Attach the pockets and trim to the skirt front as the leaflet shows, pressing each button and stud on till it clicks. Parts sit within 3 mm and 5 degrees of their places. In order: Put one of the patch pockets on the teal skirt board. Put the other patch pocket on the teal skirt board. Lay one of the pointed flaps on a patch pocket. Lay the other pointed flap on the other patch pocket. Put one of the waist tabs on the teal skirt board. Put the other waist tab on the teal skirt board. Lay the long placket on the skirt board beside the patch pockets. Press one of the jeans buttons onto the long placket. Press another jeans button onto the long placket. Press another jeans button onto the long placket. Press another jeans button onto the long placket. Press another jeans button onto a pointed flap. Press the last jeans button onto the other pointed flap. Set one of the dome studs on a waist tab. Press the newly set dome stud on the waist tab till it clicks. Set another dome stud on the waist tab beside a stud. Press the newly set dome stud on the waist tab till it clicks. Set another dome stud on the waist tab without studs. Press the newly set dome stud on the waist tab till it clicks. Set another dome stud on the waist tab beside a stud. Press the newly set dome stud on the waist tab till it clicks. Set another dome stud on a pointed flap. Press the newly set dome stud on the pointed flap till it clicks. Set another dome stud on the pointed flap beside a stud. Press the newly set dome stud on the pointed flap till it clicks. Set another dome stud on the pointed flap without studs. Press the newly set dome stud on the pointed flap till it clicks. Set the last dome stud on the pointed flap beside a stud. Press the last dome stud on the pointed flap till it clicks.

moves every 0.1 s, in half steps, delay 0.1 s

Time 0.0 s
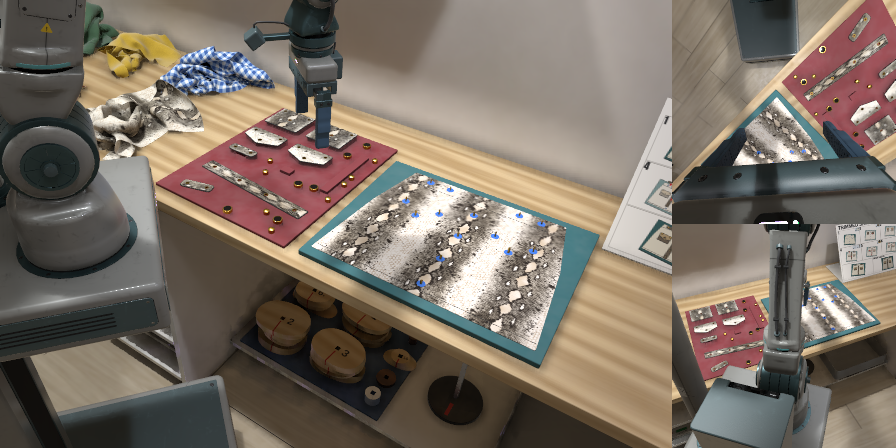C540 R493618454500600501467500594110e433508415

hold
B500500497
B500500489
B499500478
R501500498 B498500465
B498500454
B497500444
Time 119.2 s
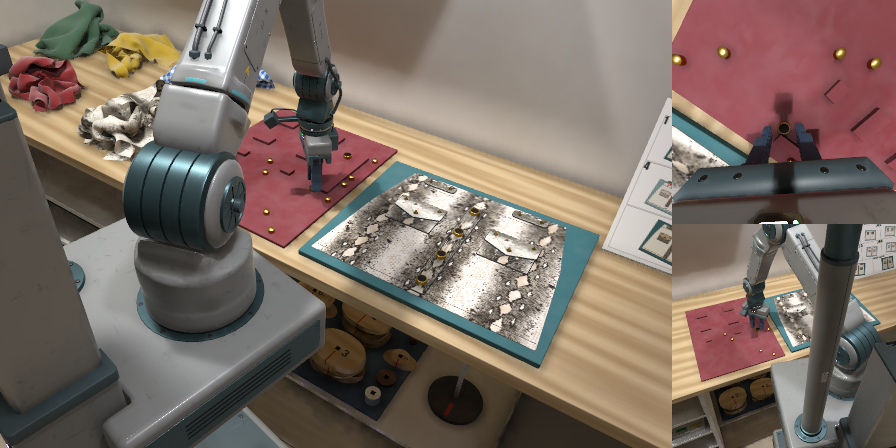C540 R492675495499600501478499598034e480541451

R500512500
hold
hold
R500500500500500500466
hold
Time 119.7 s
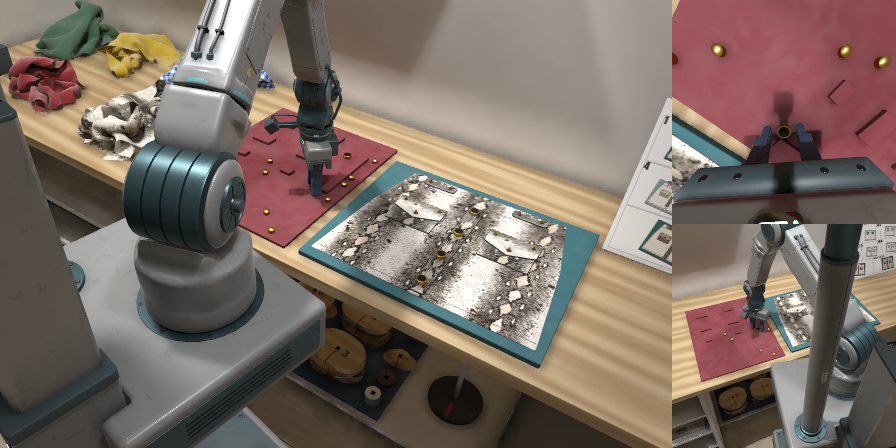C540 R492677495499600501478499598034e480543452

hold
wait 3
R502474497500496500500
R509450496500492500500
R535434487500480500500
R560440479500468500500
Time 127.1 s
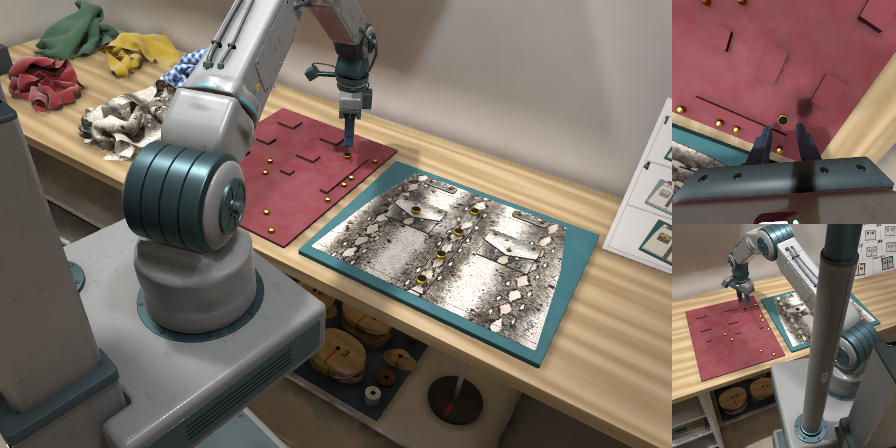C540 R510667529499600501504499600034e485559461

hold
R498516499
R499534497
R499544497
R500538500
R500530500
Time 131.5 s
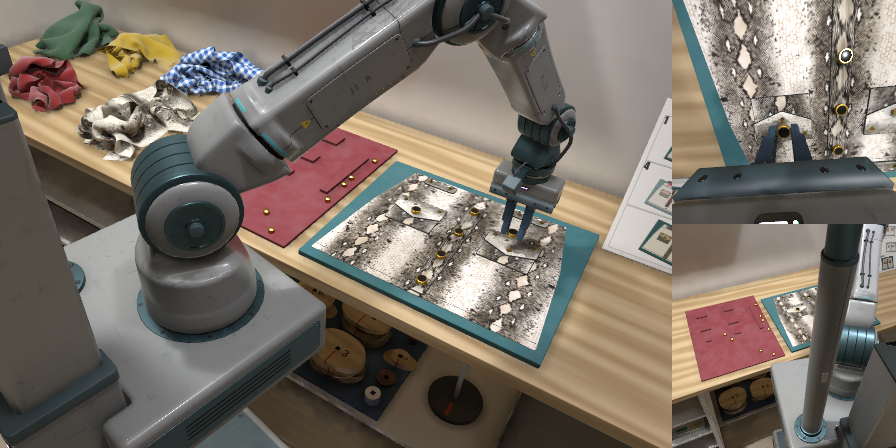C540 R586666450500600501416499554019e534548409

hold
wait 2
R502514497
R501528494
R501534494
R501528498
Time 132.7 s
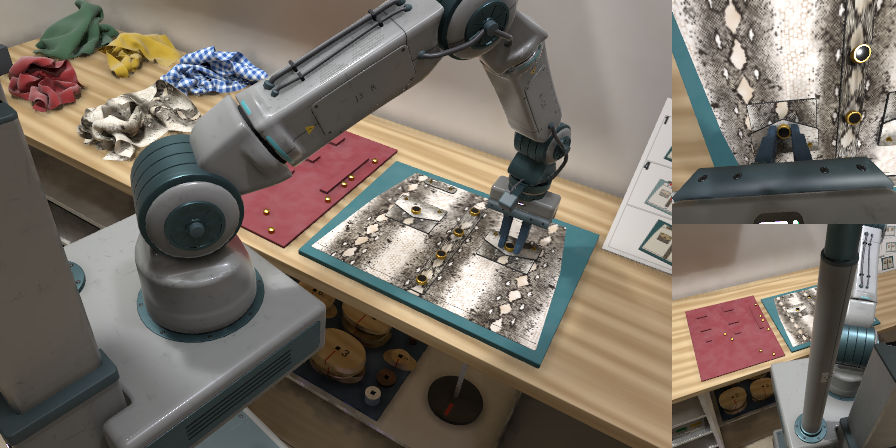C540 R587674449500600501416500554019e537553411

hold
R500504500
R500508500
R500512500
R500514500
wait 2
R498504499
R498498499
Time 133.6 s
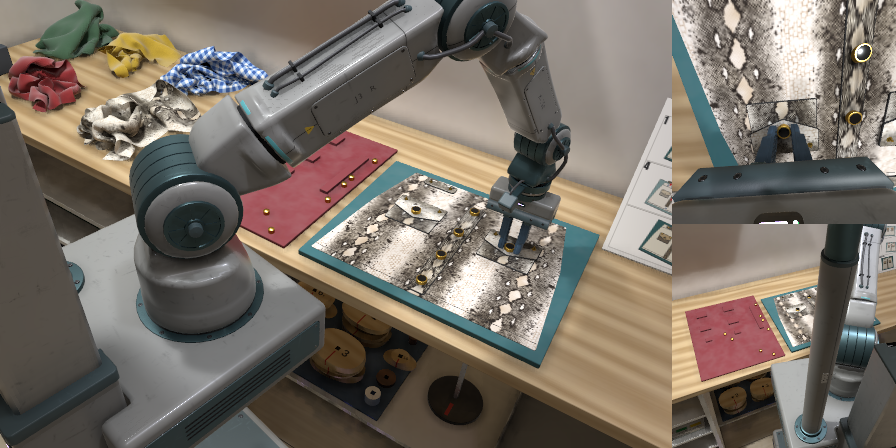C540 R587674450500600502416500554019e537554411

R498496499
hold
hold
R498496499500500500510
hold
hold
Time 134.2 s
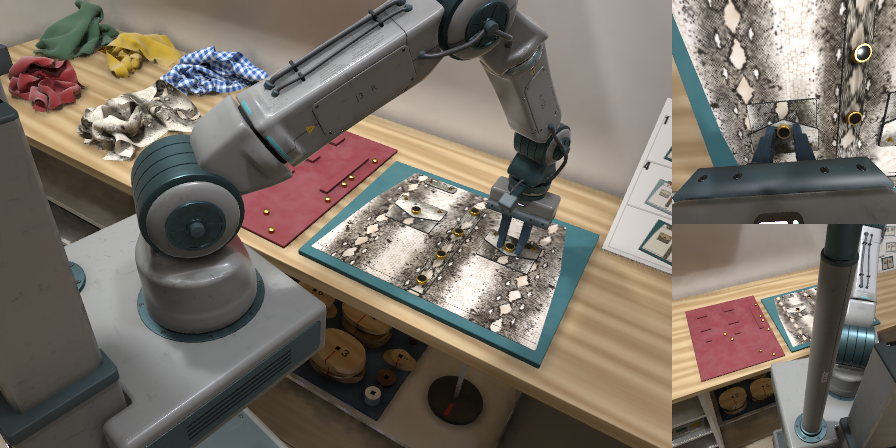C540 R587674449500600501416500554029e537553411

hold
R496488503
R488468505
R464456514
R432458528
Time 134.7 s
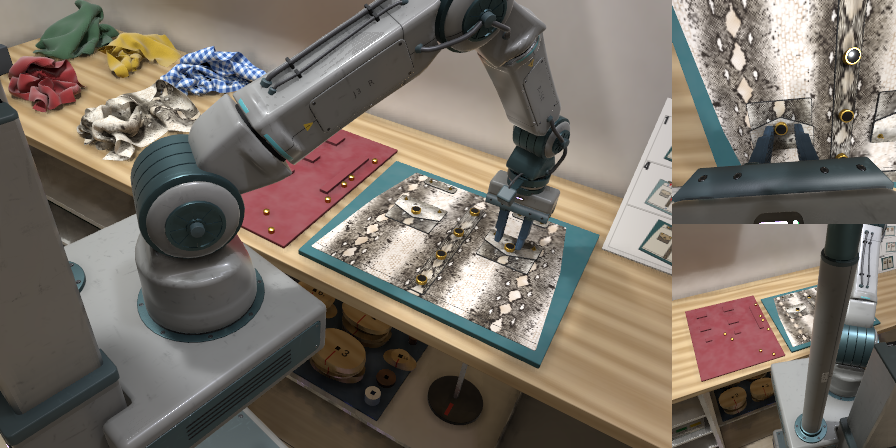C540 R585670450501600502416500554029e536551410

R406468541499500502497
R394480546
R391488547
R391494547
R391496547
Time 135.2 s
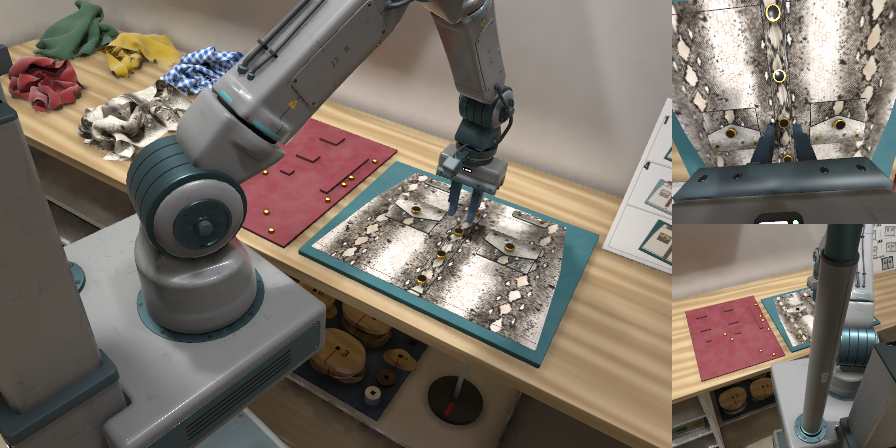C540 R561664460500600501416499554026e523539416

R392500545
R391502547
R391504547
R391504547
R391506547
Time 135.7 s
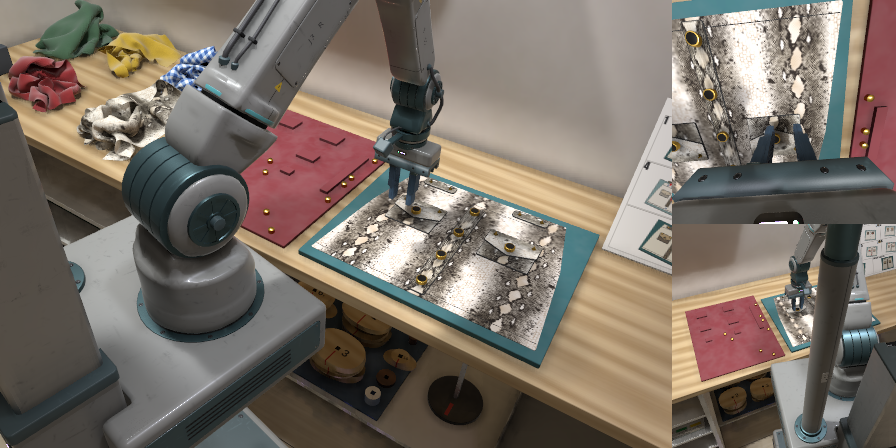C540 R533664472500600501416499554026e510534426

R392508545
R397508545
R406508541
R420510536
R440510526502500501500
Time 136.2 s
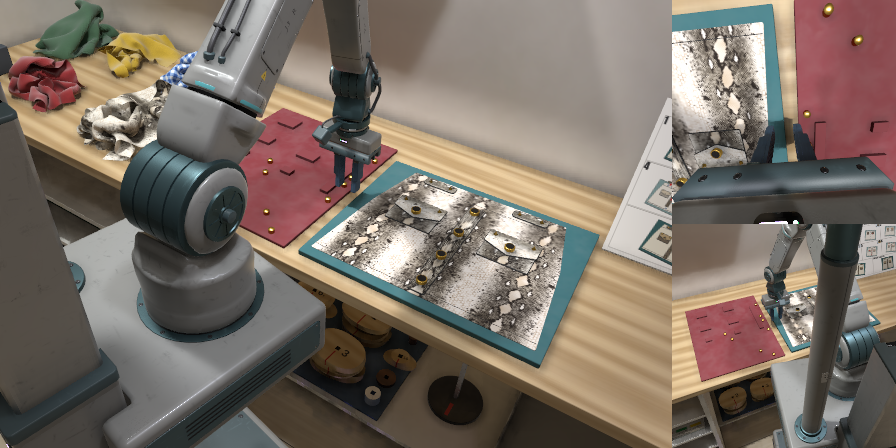C540 R507666483499600501416499554026e495533437

R461508517
R479504509
hold
hold
R501500498
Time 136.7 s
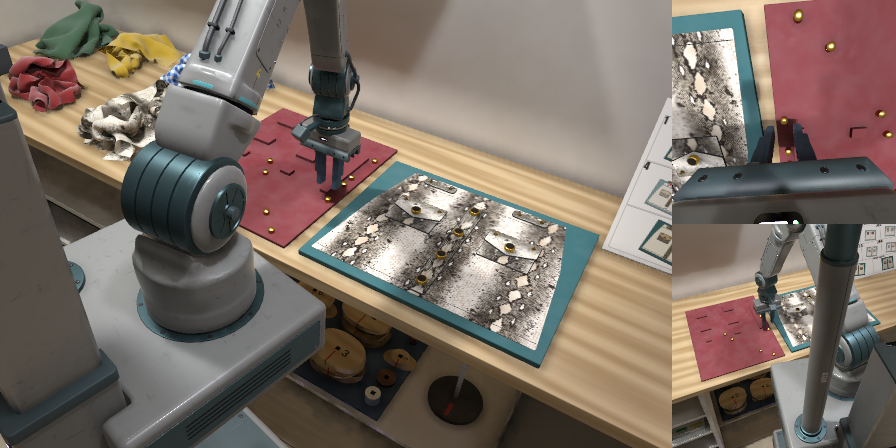C540 R500667486499600501416499554026e490534440

hold
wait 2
R500516500
R499532502
R499542502
R501536503
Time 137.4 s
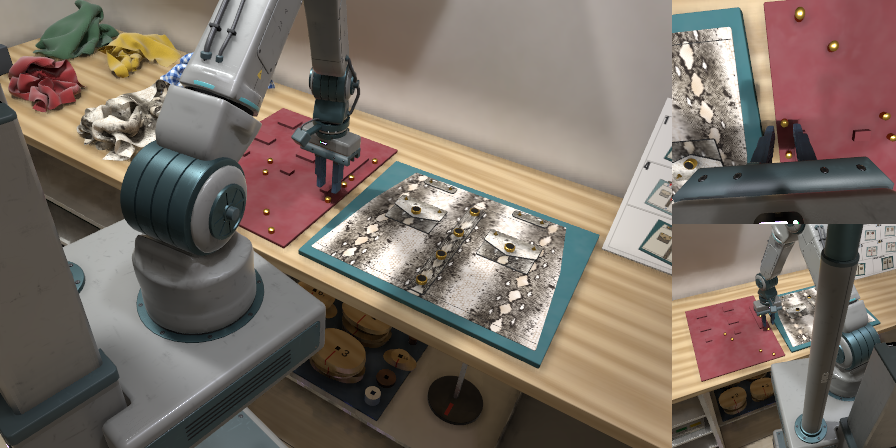C540 R500671486499600501416498554026e491536442

R500528500
R500522500
hold
hold
hold
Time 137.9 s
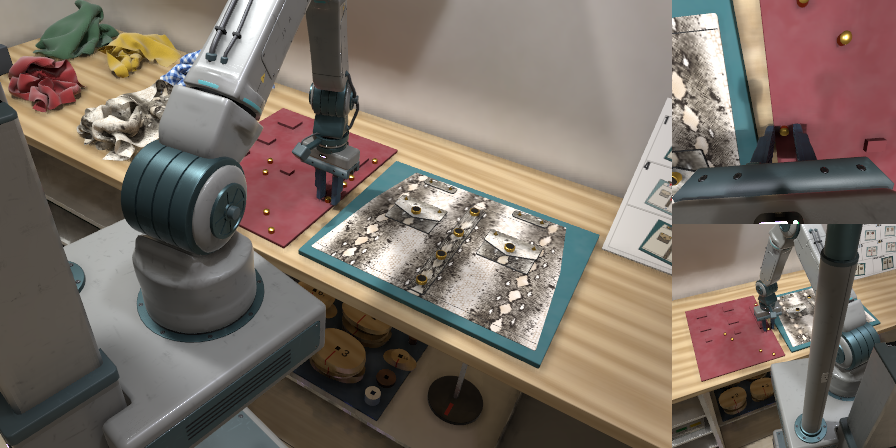C540 R500677486499600501416498554026e492541446

R500500500500500500474
hold
hold
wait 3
R502478501
R508456502
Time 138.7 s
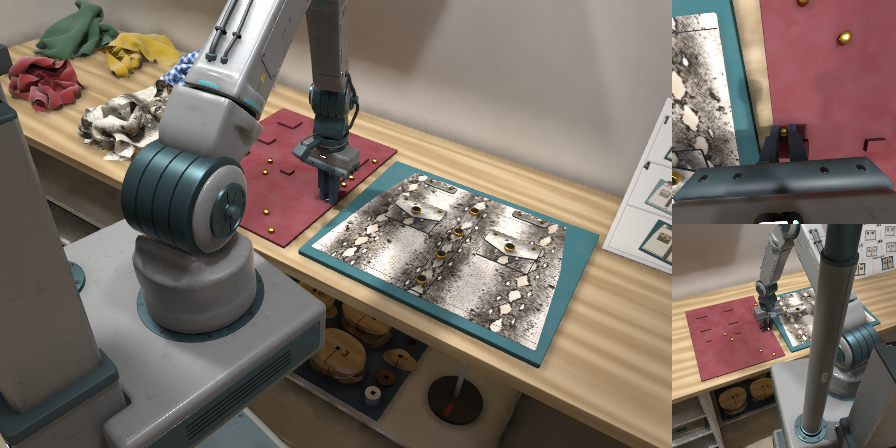C540 R500677486499600501416498554012e492541446

R531438510
R558440519
R585452529
R597470531
R602486534
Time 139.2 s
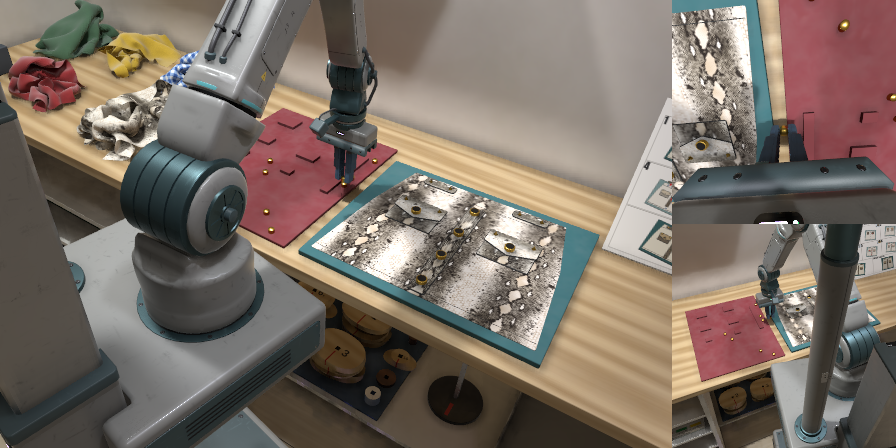C540 R510665490499600501416498554012e495535439

R605496534
R607500535
R605504534
R600510533e552556509
R594512532e550560510
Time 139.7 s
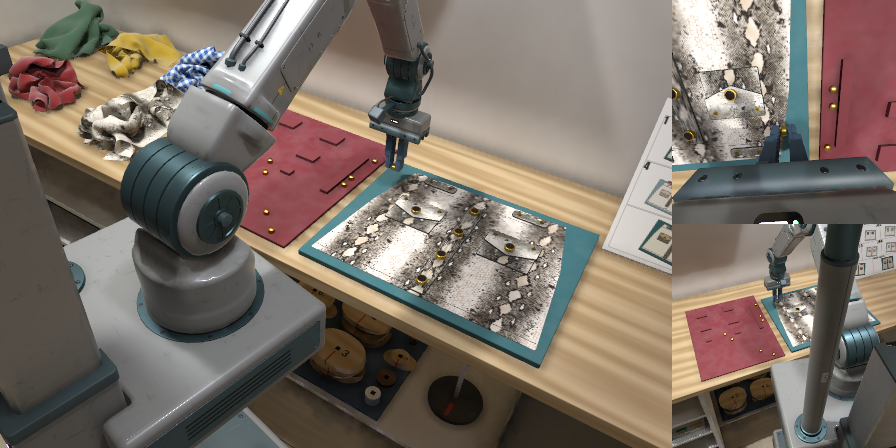C540 R536663498499600501416498554012e508545440

R580514529e541556509
R563512522
R542510515
R527506508
R511504504
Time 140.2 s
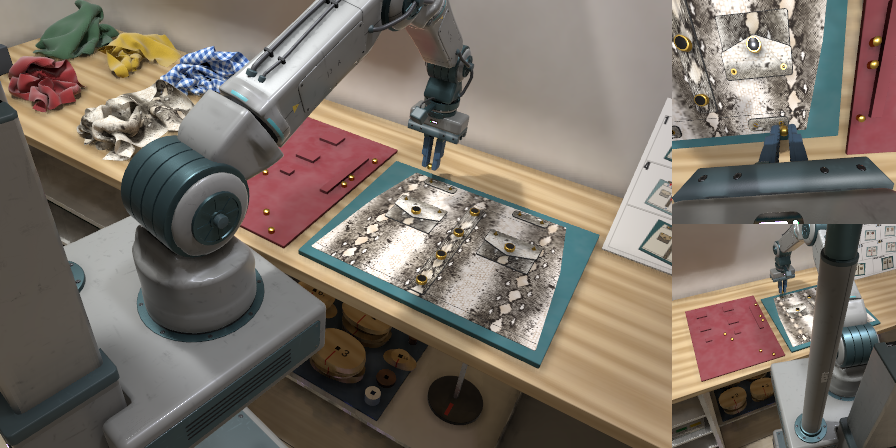C540 R555666505499600501416498554012e518558442

hold
hold
hold
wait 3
R498514499
R497530498
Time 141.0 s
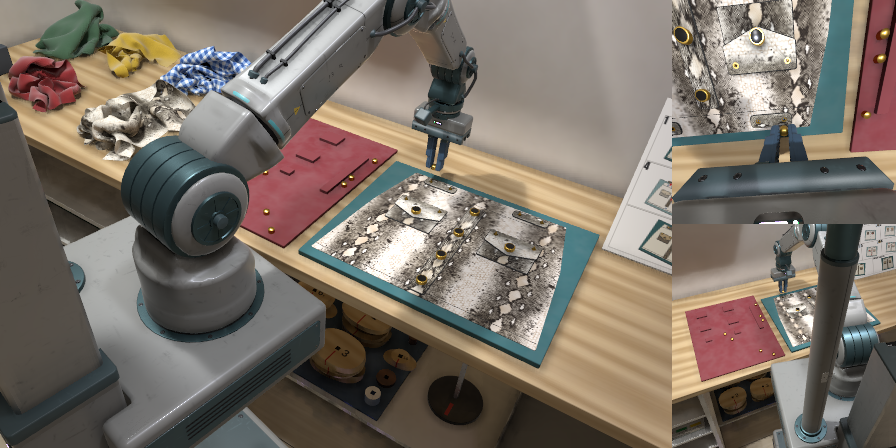C540 R556666505499600502416498554012e519559442

R497536498498498499500
R500528500
R500520500
R500516500
R500510500
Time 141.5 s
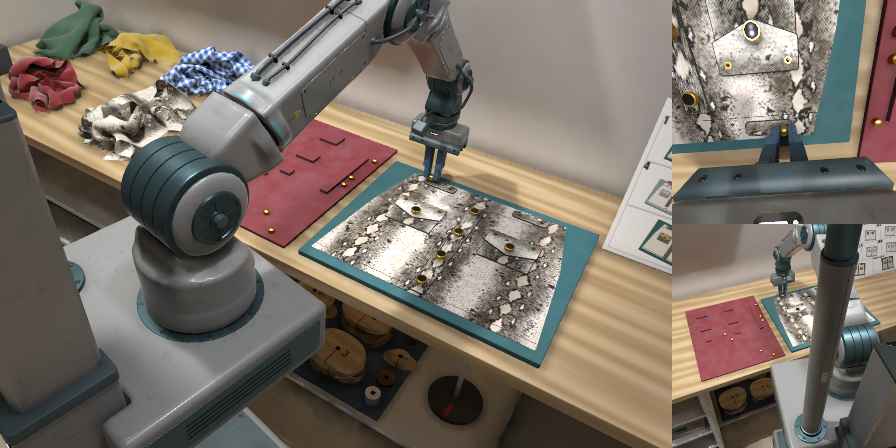C540 R556673505499600501415499553012e519563444

hold
hold
R500500500500500500510
R500500500500500500509
hold
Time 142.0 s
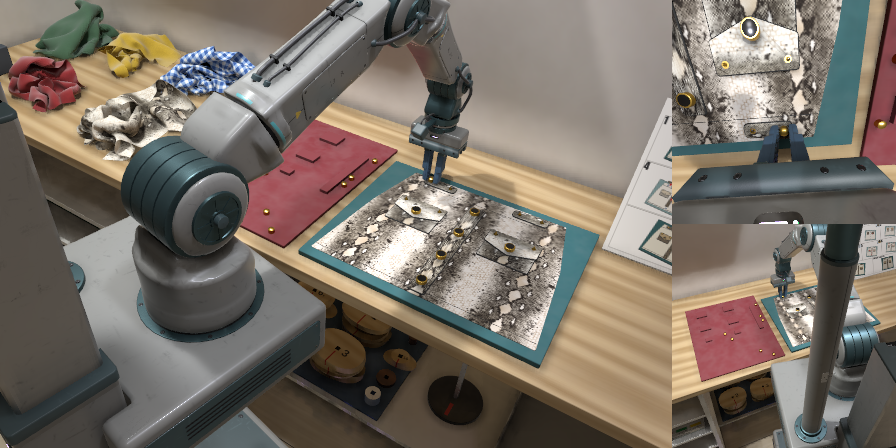C540 R556674505499600501415499553022e519564444

hold
R500498500
R500490500
R500480500
R500482500
hold
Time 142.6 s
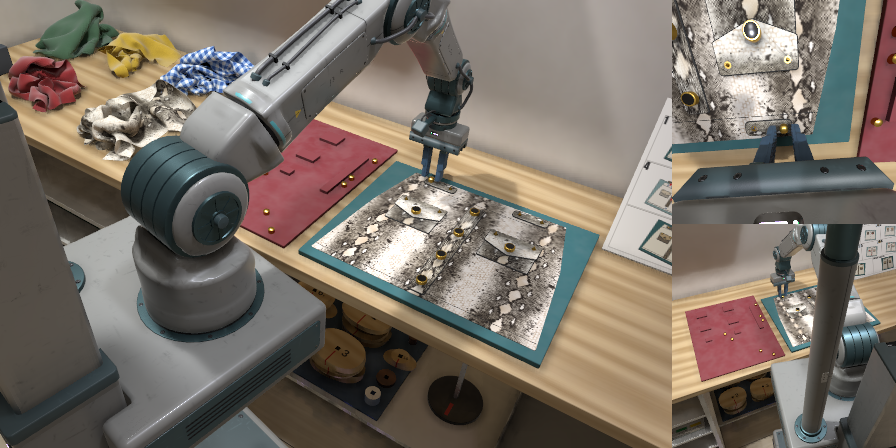C540 R556672505499600501415499553021e519563444

hold
R500500500500500500479
hold
hold
hold
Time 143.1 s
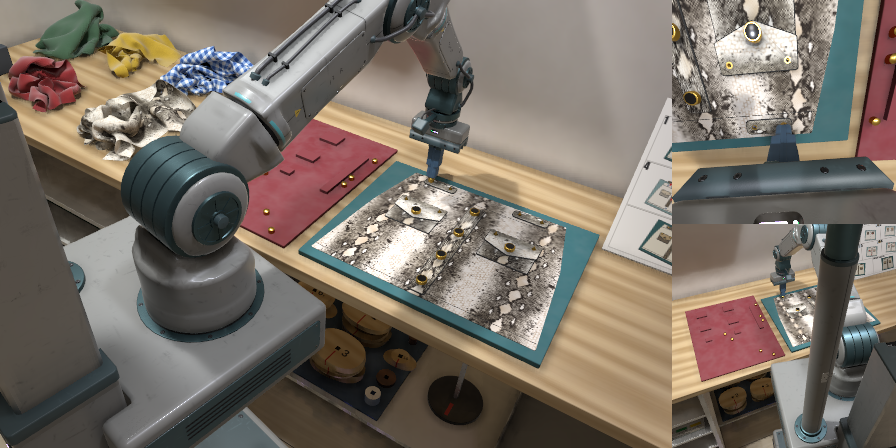C540 R556672505499600501415499553000e519562444

R500502500
R500510500
R500518500
R500520500
R501524498
hold
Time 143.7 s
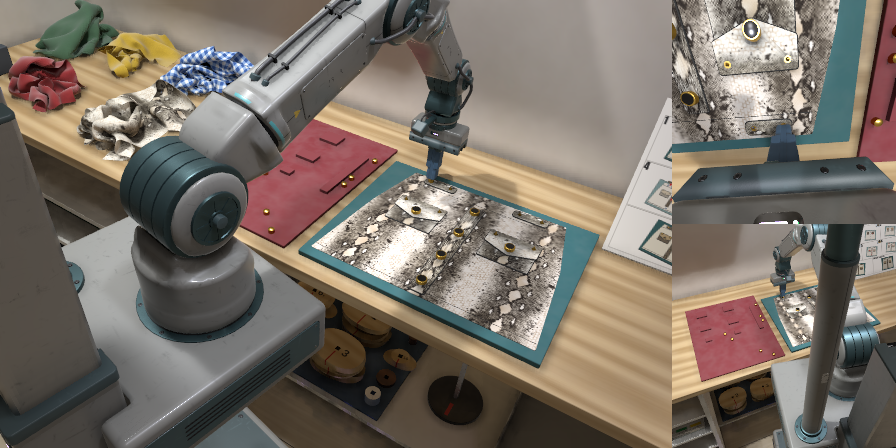C540 R556673505500600501415499553000e519563444

R500524500
hold
hold
R500504500
R498486499
R492466498
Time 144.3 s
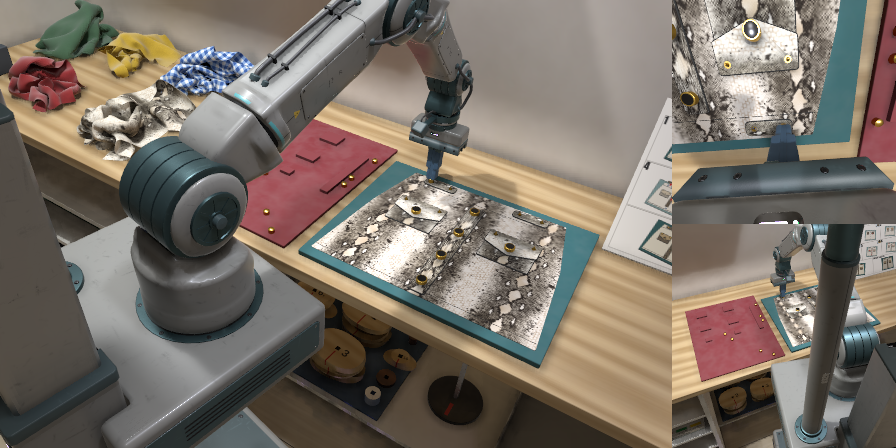C540 R556673505500600501415499553000e519563444

R478448490
R447452480
R416464469500502500527
R397478463
R392486460
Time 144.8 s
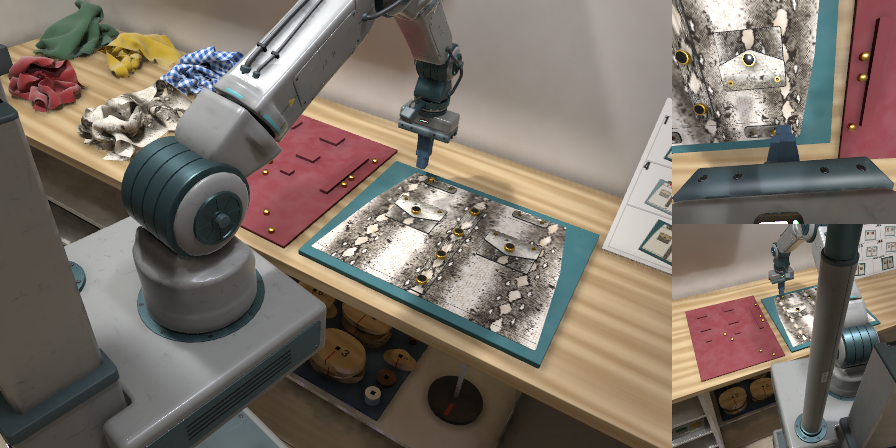C540 R546664501500600501415499553006e513550440

R390494459499500502500
R390496459
R389500461
R391502462
R390504459
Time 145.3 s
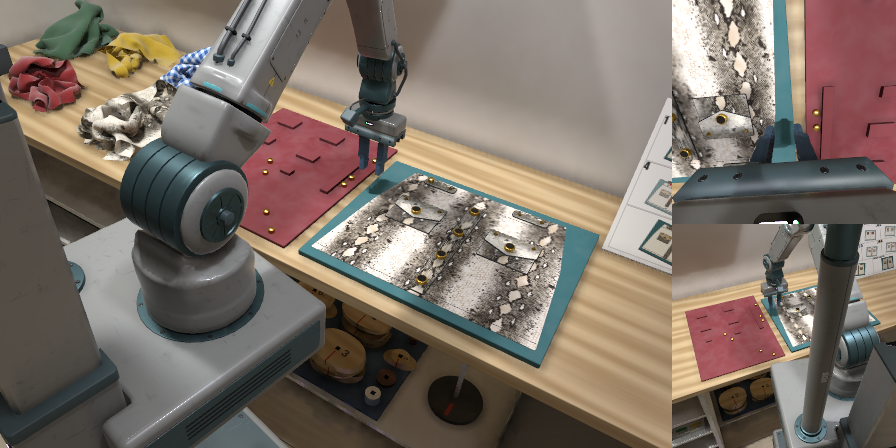C540 R522662492500600501416499554027e499536438

R390504459
R390506459
R391510462501500503500
R394512464
R399514464
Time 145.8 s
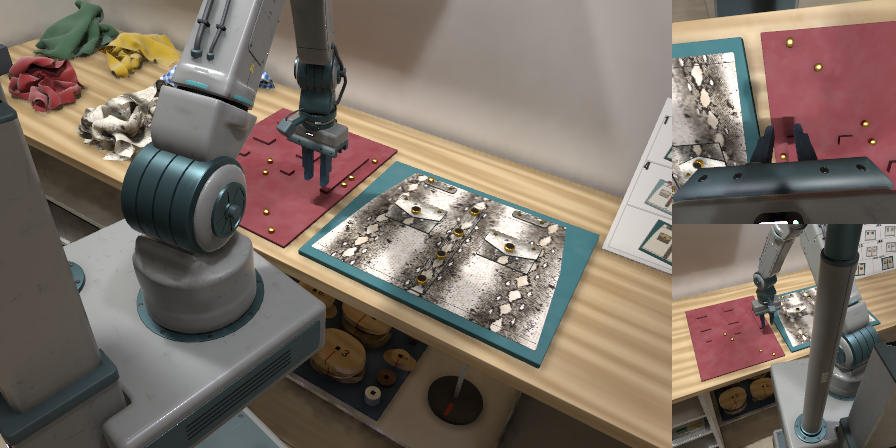C540 R491664481499600501416499554027e484529437

R412514469
R430514474
R452510483
R470508488
R487504495
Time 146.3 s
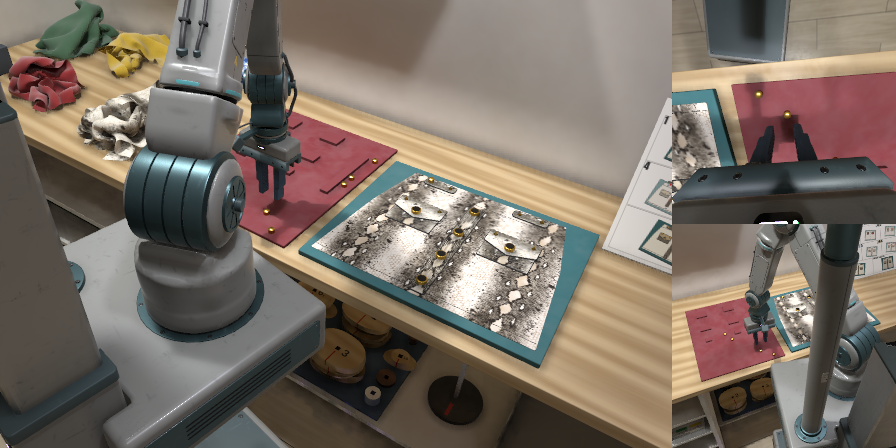C540 R471667474498600501416498553027e472527439

hold
hold
hold
hold
R500516500
R500532500
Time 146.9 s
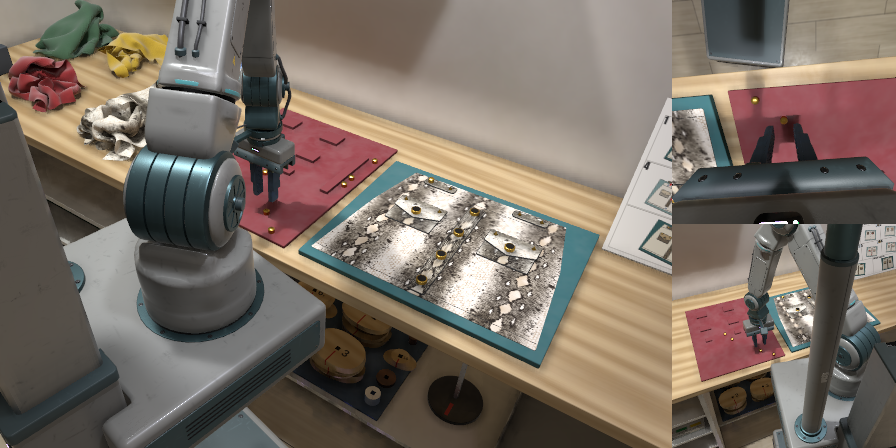C540 R469667473498600501416498554027e471527439

R500542500
R500538500
R500530500
R500522500
hold
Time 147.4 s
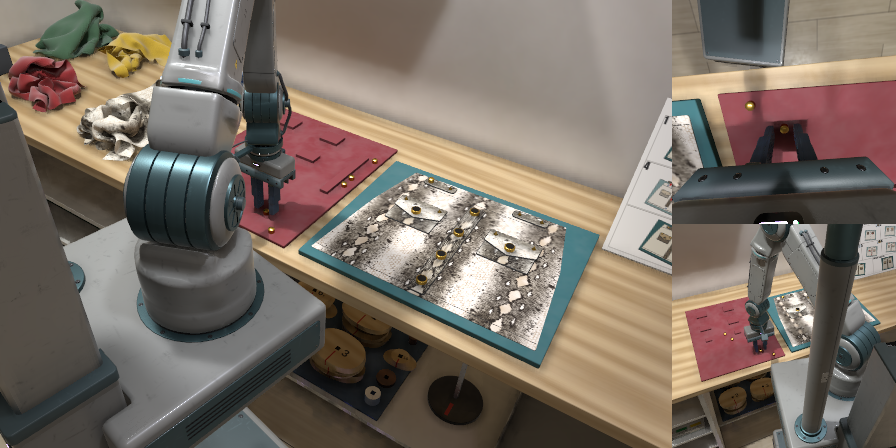C540 R469675473498600501416498554027e471534446

hold
hold
R500500500500500500473
hold
hold
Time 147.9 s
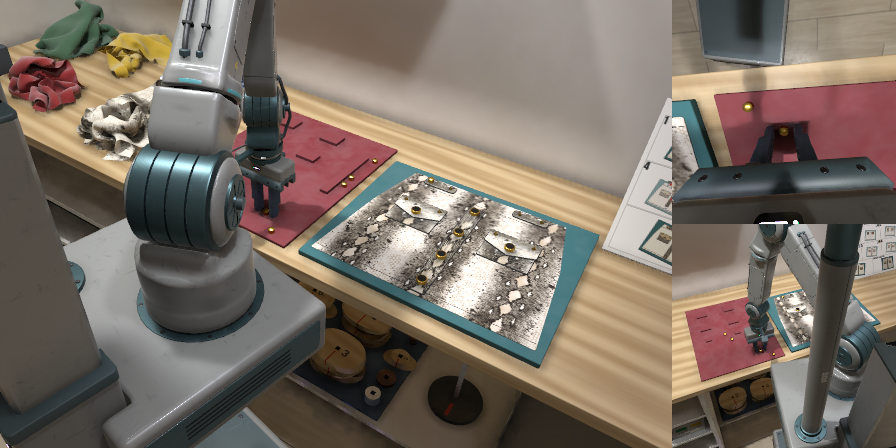C540 R469677473498600501416498554014e471535447

hold
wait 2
R504478500
R512456502
R543442510
R573446518
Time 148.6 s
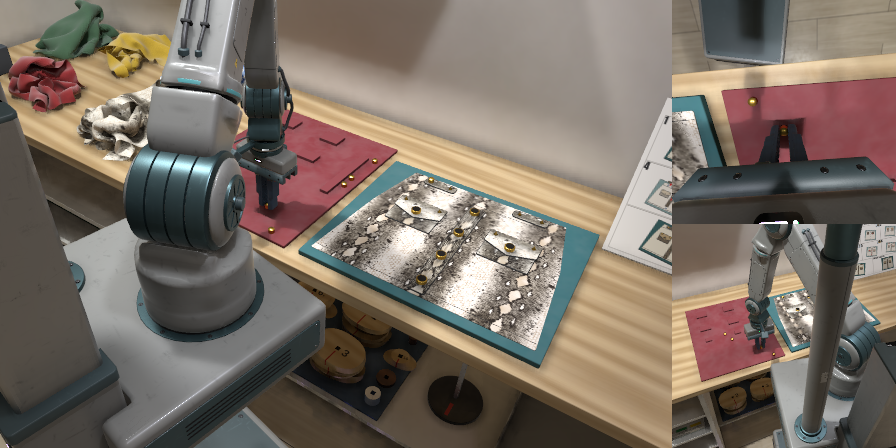C540 R471672474498600501415498553012e472532444

R597458527
R606472527
R610484529
R612490529e568516490
R612494529e566522493
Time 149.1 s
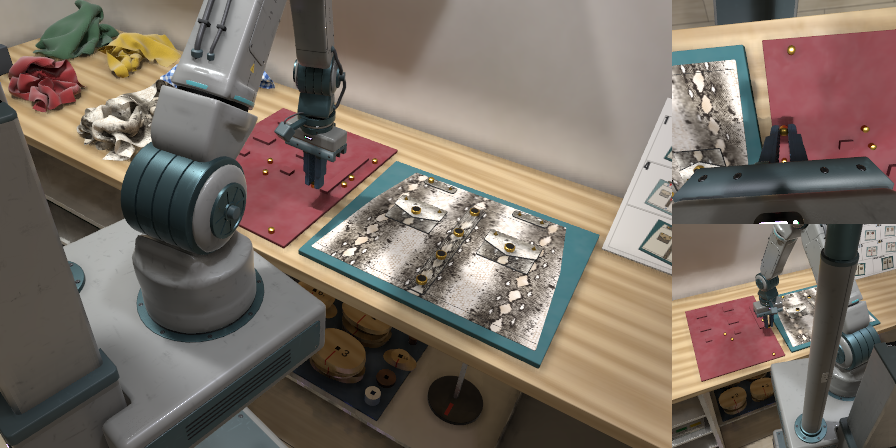C540 R496663481498600501416498554012e486529436

R611496528e562526496
R610500529e558530498
R610502529499500497500e557536500
R611504530e556540502
R612504529e555544504
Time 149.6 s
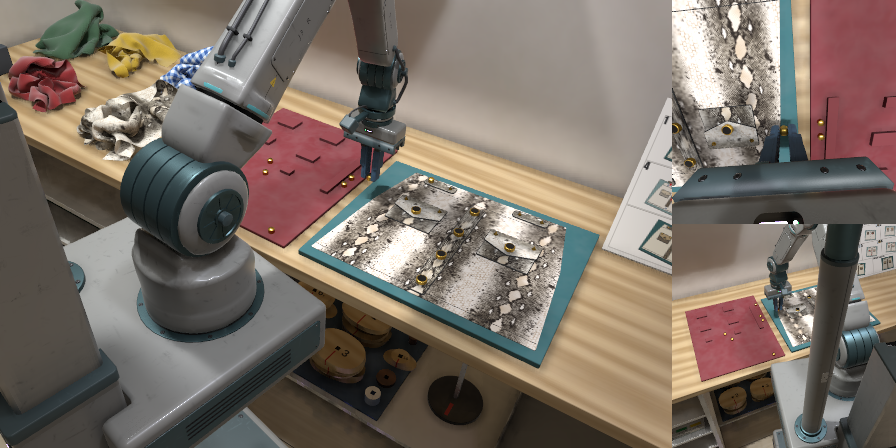C540 R524663488499600501416499553012e502536435

R612506529
R610508529
R607508530
R603510528
R589510525
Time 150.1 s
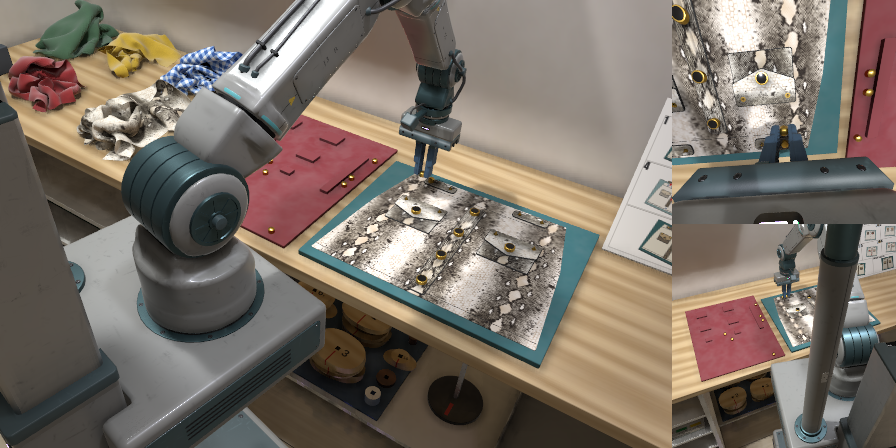C540 R551664495499600501416499554012e516549436

R570510519
R548506513
R530506508
R513504505
hold
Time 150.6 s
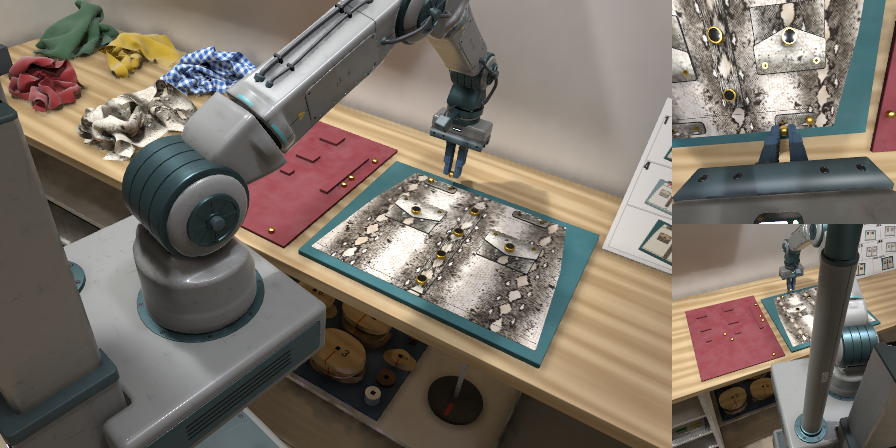C540 R565666499499600501416499554012e523560438

hold
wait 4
R501514498500498500500
R501530498
R501536498
R500528500
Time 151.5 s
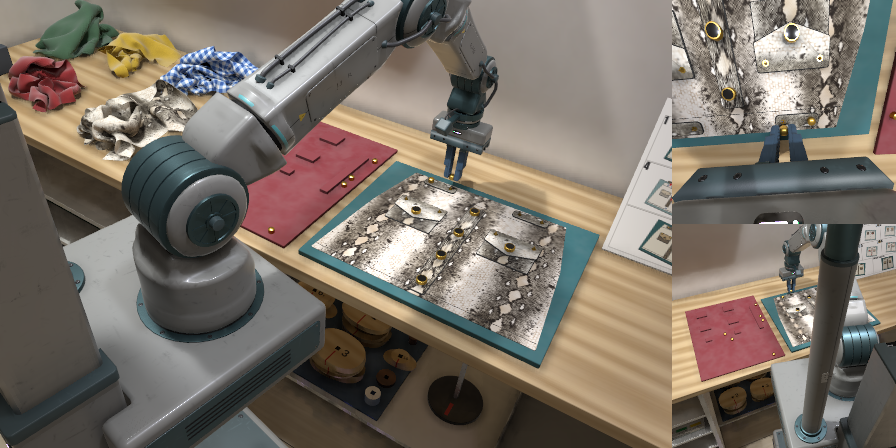C540 R566669499499600501415499553012e524562439

R500520500
R500516500
R501510498
hold
R500502500
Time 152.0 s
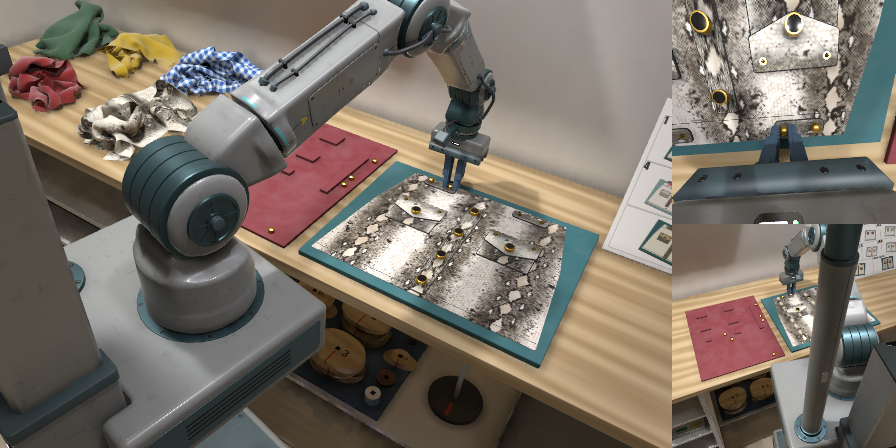C540 R566674499499600501415499553012e525565440

hold
hold
R500502500500500500510
hold
hold
hold
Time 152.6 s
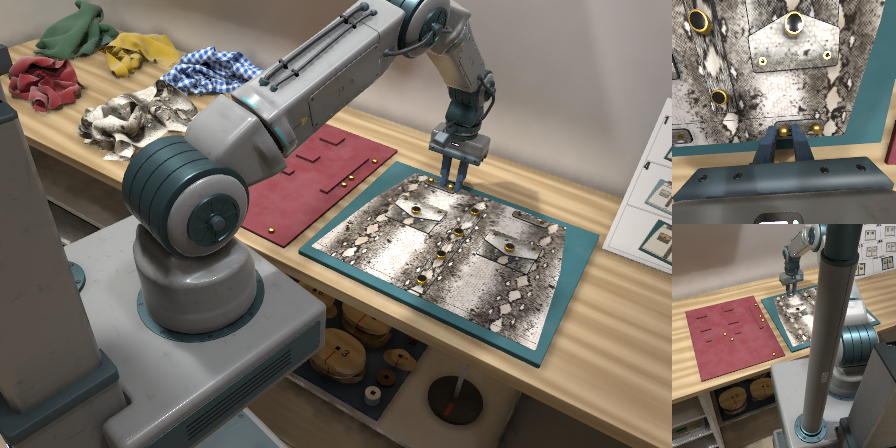C540 R566675499499600501415499553022e525565440

R500492500
R498482499
R498480499
R499488497
hold
hold
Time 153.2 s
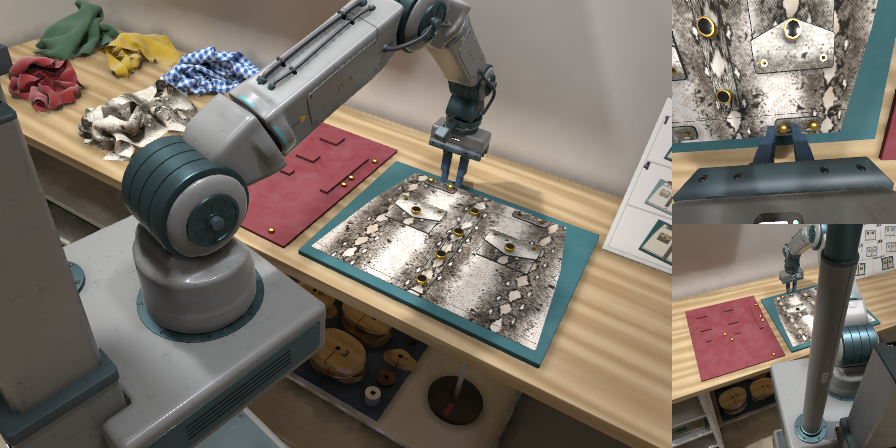C540 R566672499499600501415499553022e524563439

R500500500500500500478
hold
hold
hold
hold
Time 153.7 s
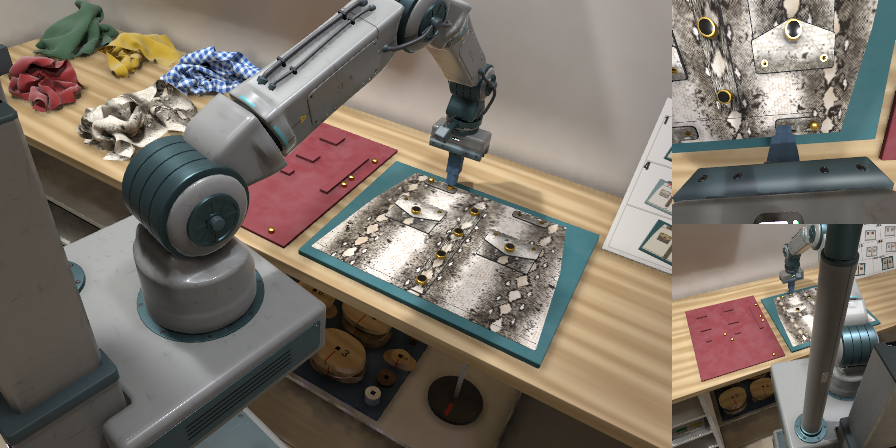C540 R566672499499600501415499553000e524563439

R500508500
R500516500
R500522500
R500524500
hold
hold
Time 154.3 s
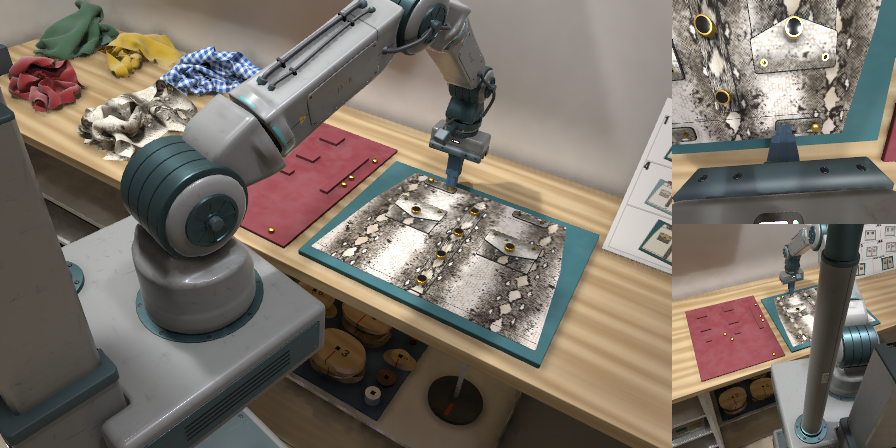C540 R566673499500600502415499553000e525564439

R500504500
R498486499
R492466498
R480450491
R452452480
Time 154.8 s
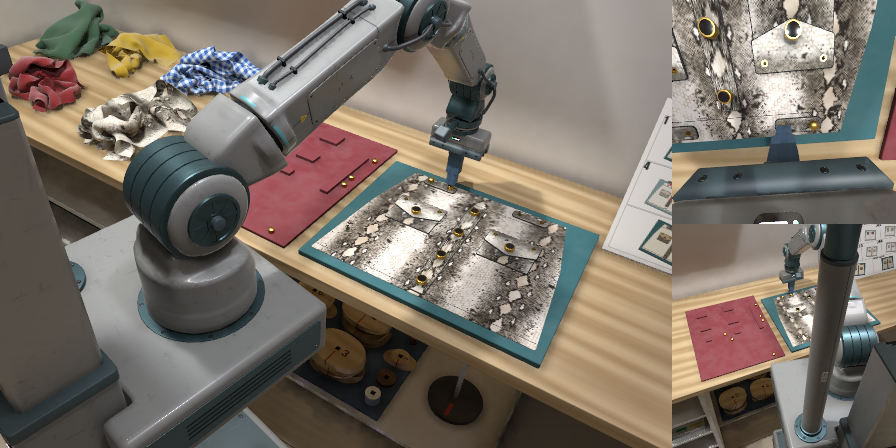C540 R565670499499600501415499553000e524562439

R423464466500500500527
R401476456
R397484454
R396492456499502502500
R396496456
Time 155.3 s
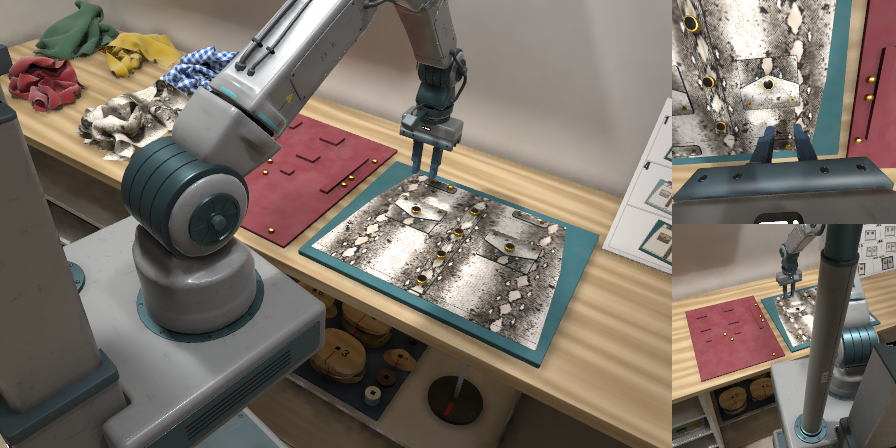C540 R546662490500600501415499553027e514544434

R395498455
R395500455
R395502455
R395502455
R396504456
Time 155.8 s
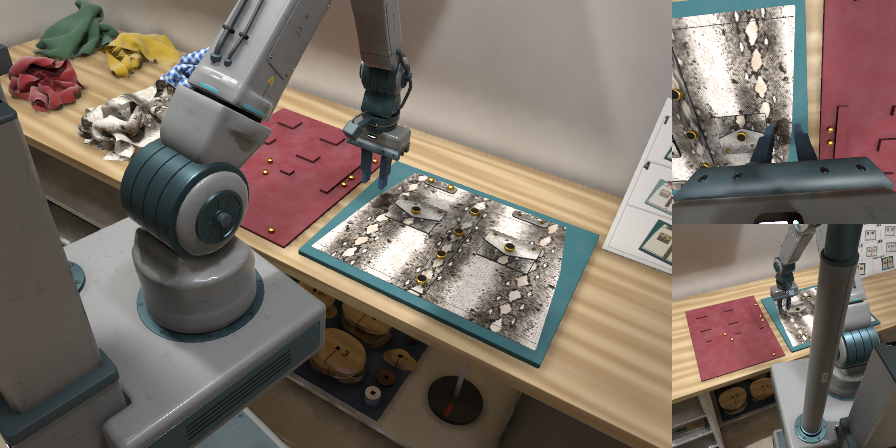C540 R520662479499600501416499554027e501532431

R396506456
R396508456
R396510456
R398512457
R406514459
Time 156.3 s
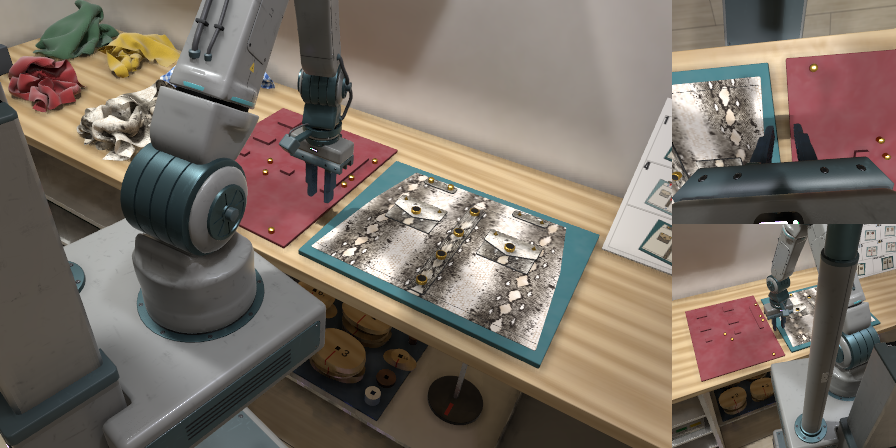C540 R494664468499600501415499553027e486525431

R418512466
R435512473
R455510482
R473508487
R488504493
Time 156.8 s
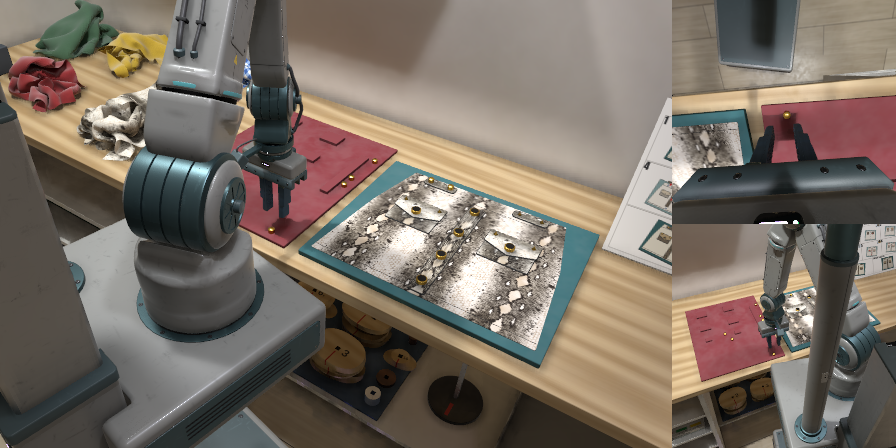C540 R475667460499600501416499553027e474524434

hold
R500500500502500501500
hold
hold
hold
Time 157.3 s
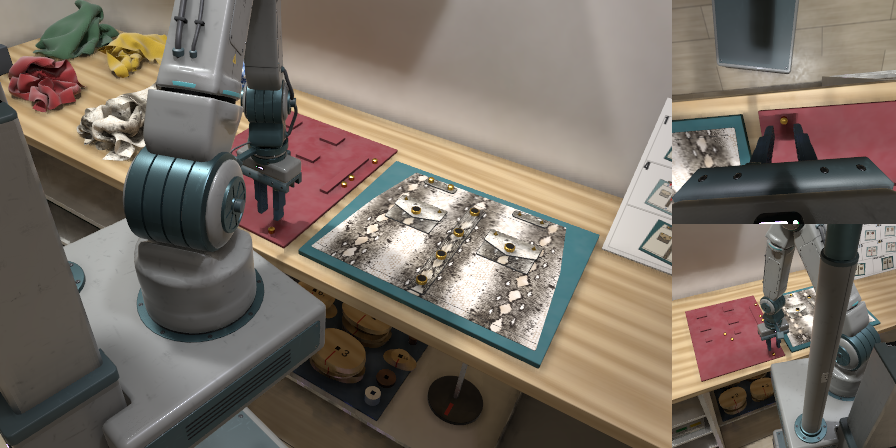C540 R473667459499600501416498553027e473524435

R500516500
R500532500
R499542502
R499538502
R500530500
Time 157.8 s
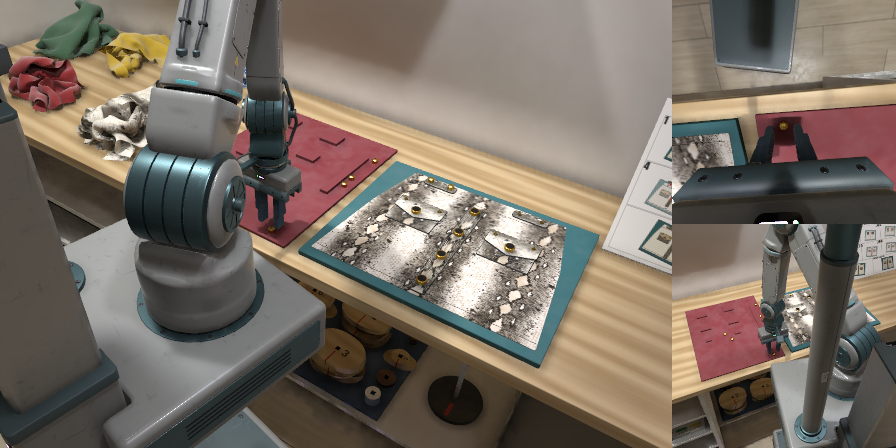C540 R473674459499600501415498553027e473528439

R501520498
R502510501
hold
R500500500
R501500498500500500473
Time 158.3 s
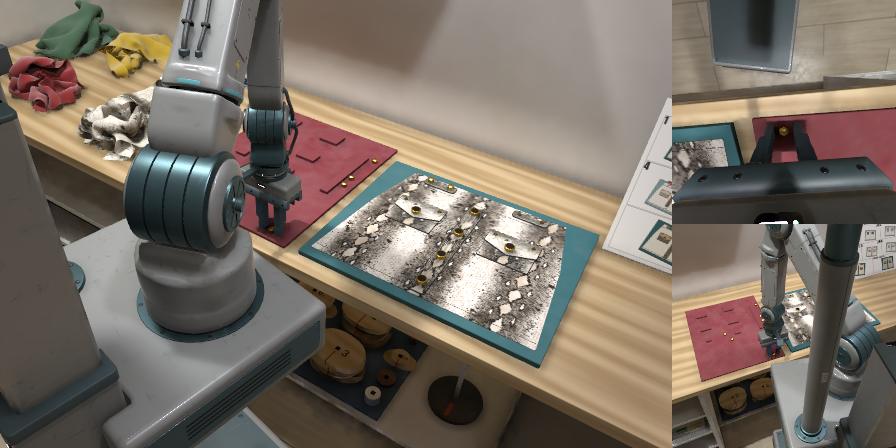C540 R473677459498600501416498553027e474532444

hold
R500500500
hold
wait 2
R506478501
R517456503
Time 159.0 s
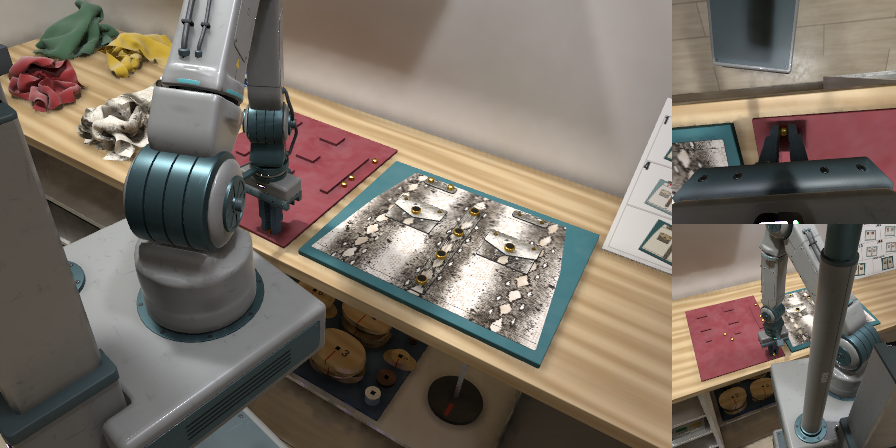C540 R473677459498600501416498553012e473532444

R547442506
R577446509
R603460517
R612472517
R615484516
